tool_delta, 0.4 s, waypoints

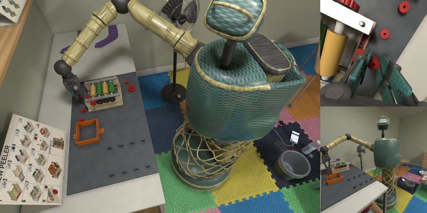R -558 906 769, 0 100 -1, -93 -1 -37, 22. Base. Camera 1012, -3 81 59, 100 4 0

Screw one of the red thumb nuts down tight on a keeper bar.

R445457451501500490490 B500500500
